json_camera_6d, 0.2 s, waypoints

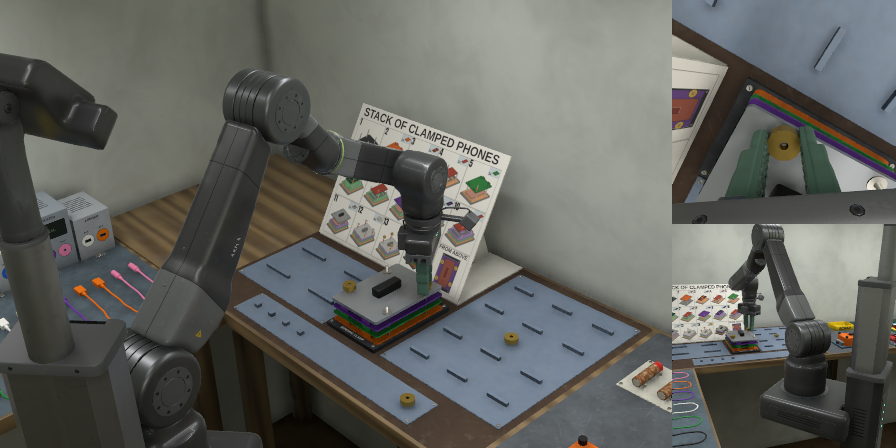R 165 111 1803, 7 88 48, -25 48 -84, 23. Camera 1038, -7 -88 -47
{"arm": {"position": [0.165, 0.111, 1.803], "rotation": [0.965, 0.065, -0.254, -0.253, 0.476, -0.842], "gripper": 0.023}}

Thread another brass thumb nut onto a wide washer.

{"arm": {"position": [0.165, 0.111, 1.803], "rotation": [0.707, 0.295, -0.643, -0.704, 0.378, -0.601], "gripper": 0.014}}
